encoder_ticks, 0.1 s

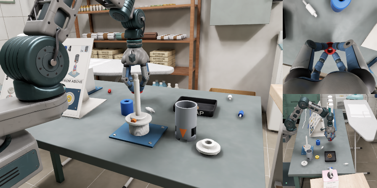R joints 22 -18 28 98 0 55 -73, 623 -85 63, 0 0 -100, 35 94 0, 27, tips 0 -22 157, 23 0 157, 0 24 157, -22 0 158. Torso joints 574. Base. Camera -99 -521 328, 82 47 -33, 48 -87 -5
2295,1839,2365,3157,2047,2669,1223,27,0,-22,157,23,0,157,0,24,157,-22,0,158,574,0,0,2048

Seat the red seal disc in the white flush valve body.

2331,1830,2255,3234,2047,2702,1196,12,0,-14,153,9,0,150,0,10,150,-8,0,150,574,0,0,2048
